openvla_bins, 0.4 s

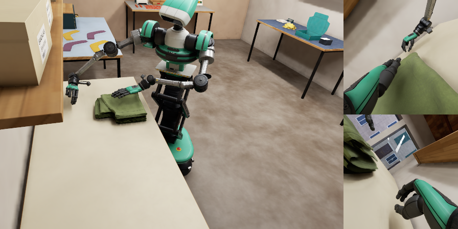R -645 -79 1617, -8 98 -19, 44 -14 -89, 13, tips 15 33 124, 23 61 125, 7 61 125, -10 40 66, -21 39 60. L -311 -95 1675, -43 83 36, 81 18 56, 29, tips 56 -104 74, 27 -143 97, 4 -153 103, -18 -144 97, -40 -123 85. Base. Camera 1748, 9 -82 -56

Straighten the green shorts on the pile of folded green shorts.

128 128 128 128 128 128 34 128 128 128 128 128 128 128 128 128 128 128 128 128 128 128 111 120 159 124 129 139 77 128 128 128 128 128 128 128 128 128 128 128 128 128 128 128 128 128 128
